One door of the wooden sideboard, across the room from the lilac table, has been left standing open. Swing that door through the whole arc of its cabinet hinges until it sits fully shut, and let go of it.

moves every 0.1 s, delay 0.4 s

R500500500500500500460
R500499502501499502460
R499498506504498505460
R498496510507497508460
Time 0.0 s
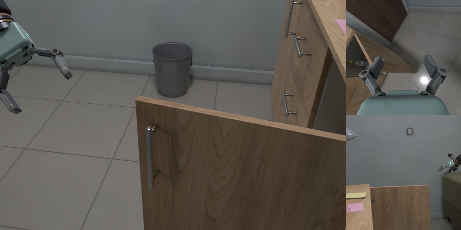C535 R442584383560556443420542457096e359516464

R498494513509497511460
R498494515510496512460
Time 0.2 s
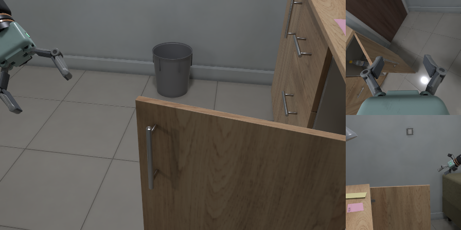C535 R442584384560557443420542457090e359516464

R498494515511495512460
R499493516511495513472
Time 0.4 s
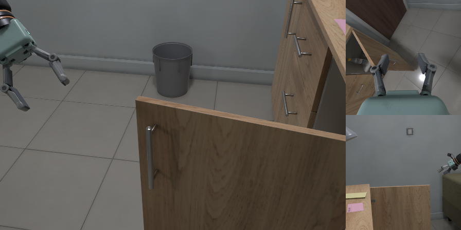C535 R442583386557563448418538457057e357516464

R499493516511496513500
R498493516511496513500
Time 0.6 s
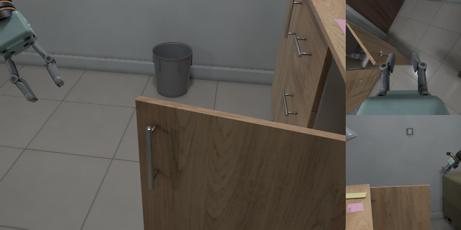C535 R441582388553570452416535458035e356516464

R498494516511495513500
R498495513510495511500
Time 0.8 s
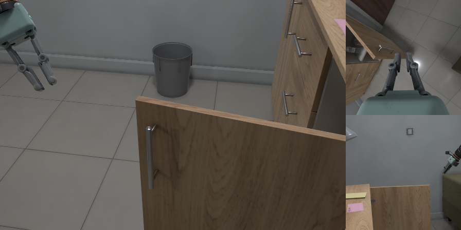C535 R441580392546580462414529457000e356516461

R499496509507497508500
R499497506505498505500
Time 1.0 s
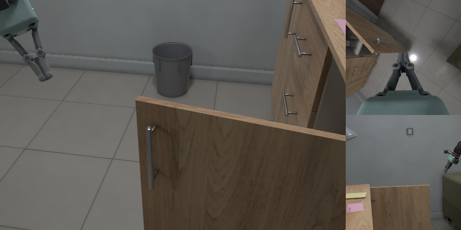C535 R440579396539587469413524457000e356517459

hold
R501500500501500501500
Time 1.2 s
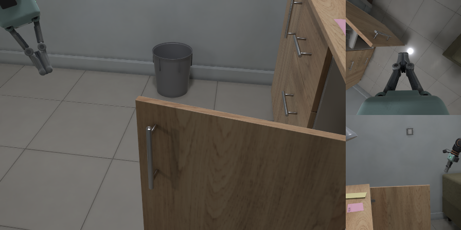C535 R439578399533592477413520455000e358519456

hold
R500500500
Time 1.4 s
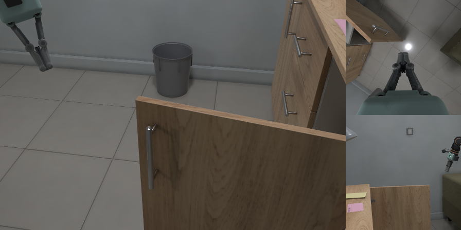C535 R439577400529594480413518454000e359520455

B503499500
B511497500
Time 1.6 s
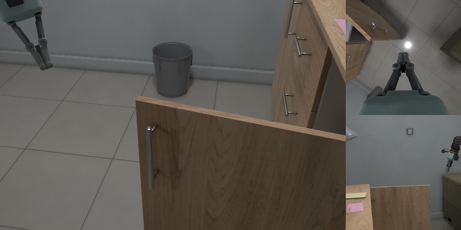C535 R439577400529594481413517455000e359520455

B522494500
B532490500
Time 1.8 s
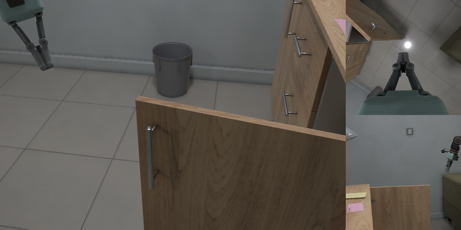C535 R439577400528594481413517455000e359520455

B542487500
B549486500
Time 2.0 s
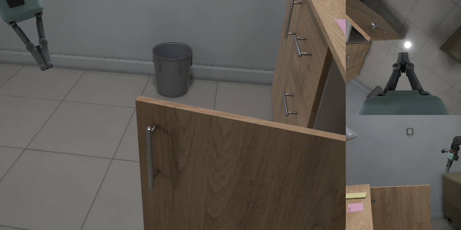C535 R440577400528594481413517455000e361520454

B556484499
B560482499
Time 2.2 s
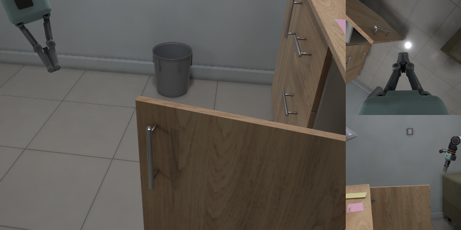C535 R445577398528594481413517455000e364520453

B562482500
B563482500
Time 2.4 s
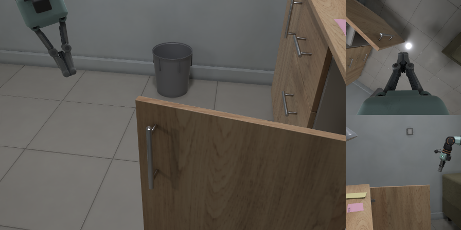C535 R457577392528594481413517455000e377520446

B563482500
B560482499
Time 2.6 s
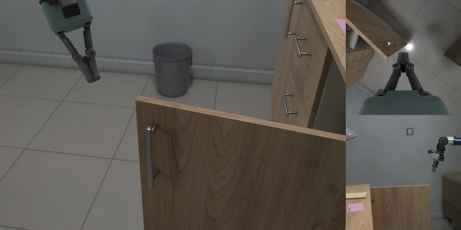C535 R466577388528594481413517455000e383520444

B555484499
B546486500
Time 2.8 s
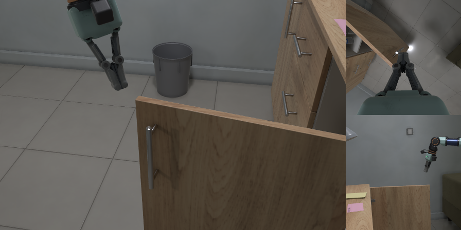C535 R479577382528594481413517455000e396520438

B537489500
B529491500
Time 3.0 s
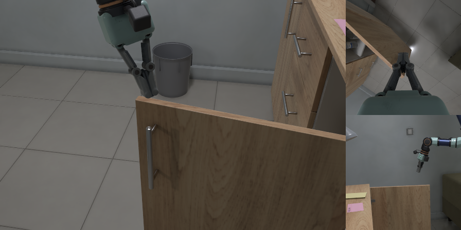C535 R492577376528594481412517455000e409520432

B519495500
hold
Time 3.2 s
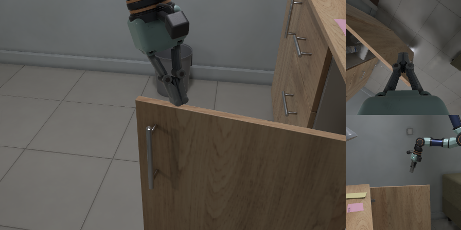C535 R505577370528594481412517455000e426520424

hold
hold
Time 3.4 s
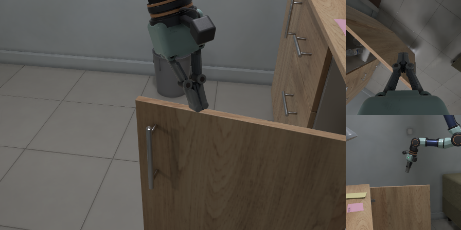C535 R512577366528594481412517455000e432520421

hold
hold
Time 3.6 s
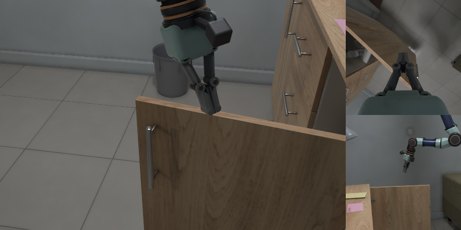C535 R514577366528594481412517455000e434520420

hold
R503508503502499500500
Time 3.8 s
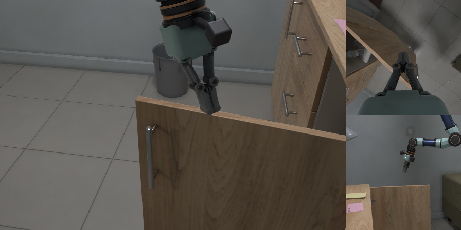C535 R513577366528594481412517455000e434520420

R507519506504499499500
R511530510506498499500
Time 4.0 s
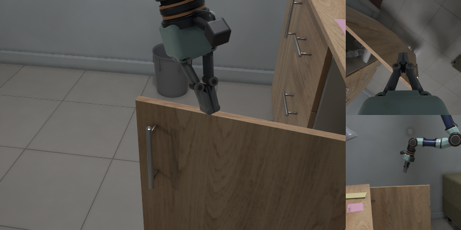C535 R513577366528594481412517455000e434520420

R514538514507497498500
R515544518508496498500
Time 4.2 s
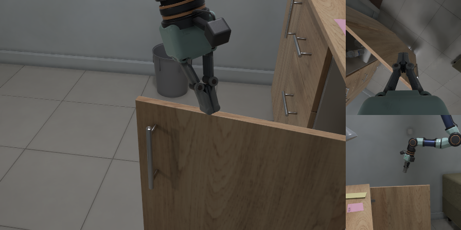C535 R513577366528594481412517455000e434520420

R515545522509496498500
R514542526510497498500
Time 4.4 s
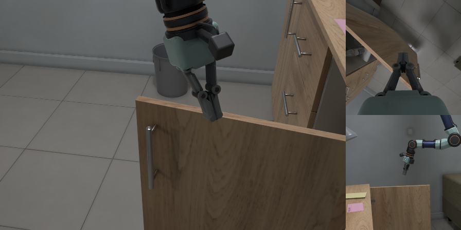C535 R516585369529595487413520454000e436521418

R513534527509497498500
R510523525507497498500
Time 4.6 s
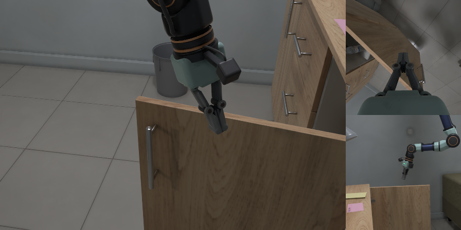C535 R519594372530595493415524453000e438522416

R508514524505498498500
R509506528
